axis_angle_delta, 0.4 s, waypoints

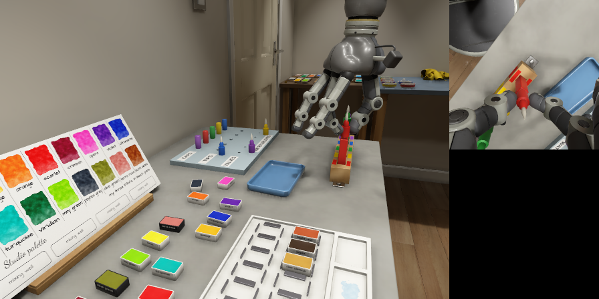R 304 233 124, 1 7 -100, 23 97 7, 14, tips 0 -21 175, 30 102 174, 0 16 178, -30 95 176. Base. Camera -135 738 302, 84 -42 -34, -46 -89 -4

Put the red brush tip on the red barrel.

position: 0.0 0.0 0.0; rotation: -0.02 0.00 1.00 36.6; gripper: 2.0; thumb: 0.0 -0.3 0.0; index: 0.0 0.4 -0.2; middle: 0.0 0.4 0.0; ring: 0.0 0.1 -0.1
base: 0.0 0.0 0.0
